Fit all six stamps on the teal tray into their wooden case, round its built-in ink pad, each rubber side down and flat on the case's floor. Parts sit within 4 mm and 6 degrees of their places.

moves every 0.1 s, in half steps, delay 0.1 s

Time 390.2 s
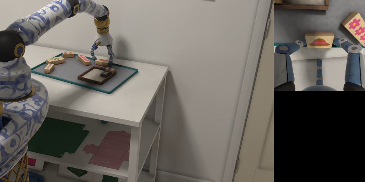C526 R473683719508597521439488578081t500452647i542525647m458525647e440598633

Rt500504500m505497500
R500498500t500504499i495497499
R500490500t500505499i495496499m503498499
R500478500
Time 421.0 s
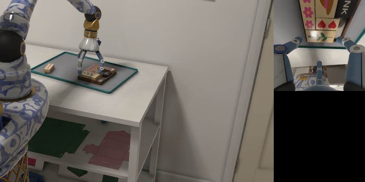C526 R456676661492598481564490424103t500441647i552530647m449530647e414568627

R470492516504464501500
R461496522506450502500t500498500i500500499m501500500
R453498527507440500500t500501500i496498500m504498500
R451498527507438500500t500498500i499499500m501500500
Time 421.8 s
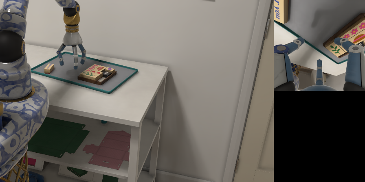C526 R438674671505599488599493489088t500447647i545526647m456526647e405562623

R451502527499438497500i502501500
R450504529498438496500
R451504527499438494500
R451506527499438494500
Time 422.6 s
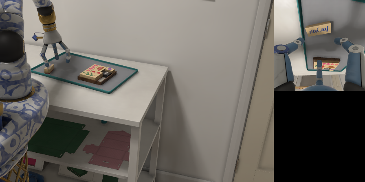C526 R417677682520598496568489572092t500446647i546527647m453527647e395562623

R483506511498478496500
R492504504
R497500501500498500500
hold
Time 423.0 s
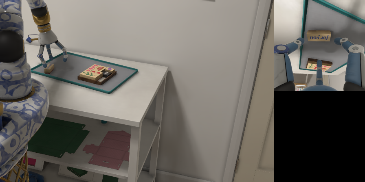C526 R414678684523597498557488581092t500446647i546527647m453527647e392564624

hold
R501514498
R501526498
R498528499
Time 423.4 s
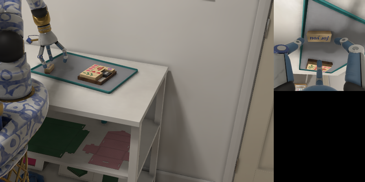C526 R414680684523597498557488581092t500446647i546527647m453527647e392564624

R498520499
R500512500
hold
hold
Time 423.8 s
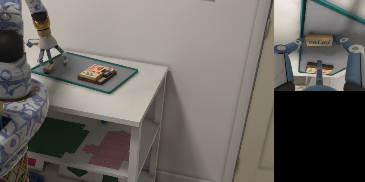C526 R414684684523597498557488581092t500446647i546527647m453527647e392567626

Rt500503500i498499500m502499500
Rt500508500i493496500m507496500
Rt500512500i490494500m510494500
Rt500502500i497498500m503498500
Rt500502499i496498499m503498499
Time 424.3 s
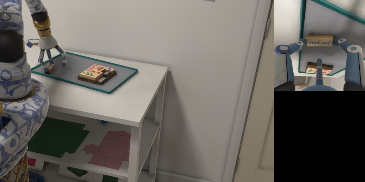C526 R414684684523597498557488581077t500453647i541524647m460523647e392567626

Rt500504499i494495499m504498499
R500498500i495496499
R500490500
R501478498i497495500
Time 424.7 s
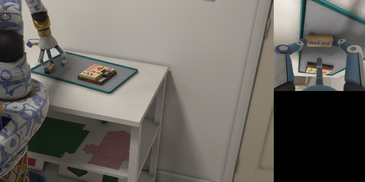C526 R414683684523597498557488581074t500453646i540524646m464521646e392567626

R504464498
R509456497
R525462491500504500500
R545476482499508502500
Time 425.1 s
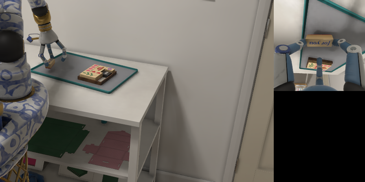C526 R415676683523597498557488581074t500453646i540524647m464521646e393563623

R573486474499510502500
R591490467500512500500
R602492462500514500500
R603494460498514499500
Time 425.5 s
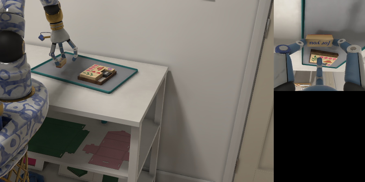C526 R434673676522598496565489575074t500453646i540524647m464521646e402559620

R602498462498514499500
R602500462500514500500
R602500462500514500500
R602502462500514500500
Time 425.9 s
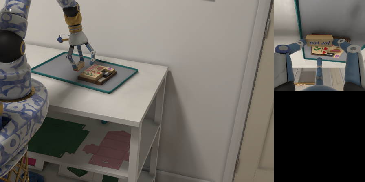C526 R456673669521598493572489568074t500453646i540524647m464521646e413559619

R601504464501514498500
R595508465499514497500
R576508472498512499500
R551508481500508500500
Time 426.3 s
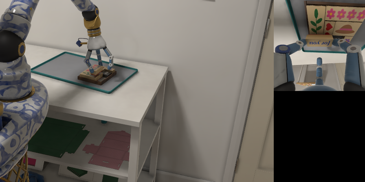C526 R474674663521597491578489562074t500453646i540524647m464521646e421561619

R525506491
hold
hold
hold
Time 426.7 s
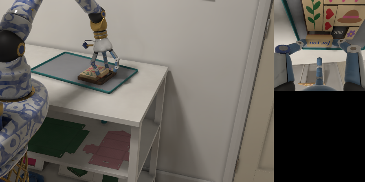C526 R479675661521597491579489560074t500453646i540524647m464521646e425562620

R498502499499500497500
R496504499
R496508499
R497510501
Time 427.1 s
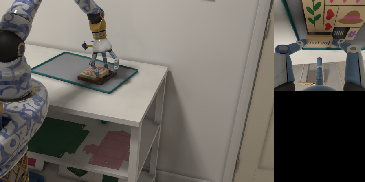C526 R478676661522597491579488560074t500453646i540524647m464521646e424562620

R496512502
R495510504
R498510503
R501508503
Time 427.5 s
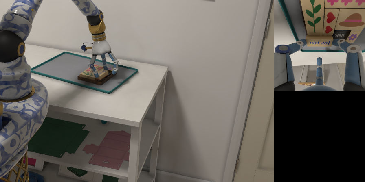C526 R478678661522597491579488560074t500453646i540524647m464521646e424564621

R501508503
R502510501
R501510498
R501510498
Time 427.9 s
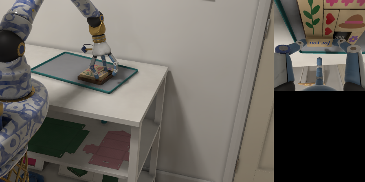C526 R478680662522597491579488560074t500453646i540524647m464521646e425565622

hold
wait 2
Rt500503500i498496499
Rt500501500i499499500
Rt500499500i501500500m499500500
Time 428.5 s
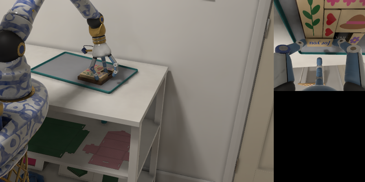C526 R478681662522597491579488560074t500453647i540524647m464521646e425566623

Rt500499500i501501500m499501500
Rt500498500i502501500m498501500
Rt500497500i502501500m497502500
Rt500496500i503502500m495503500
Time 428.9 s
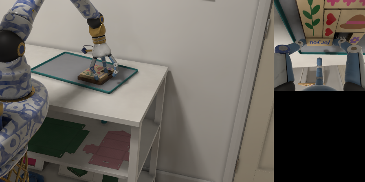C526 R478681662522597491579488560077t500451647i542525647m464521646e425566623

Rt500498500i502501500m493504501
hold
hold
R501498498
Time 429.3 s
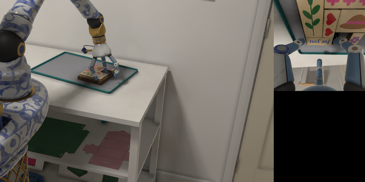C526 R478681662522597491579488560085t500448647i544526647m457525647e425566623

R500488500
R498474499
R496456495
R492440490
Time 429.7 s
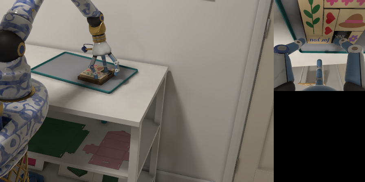C526 R478679662522597491579488560086t500448647i544526647m456526647e424564621

R482428476
R469424460
R457428442
R447438431
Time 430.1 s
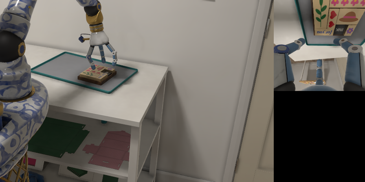C526 R474664657522597491579487560086t500448647i544526647m456526647e420554613

R444452429
R449466435497500501500
R461480450
R474490463
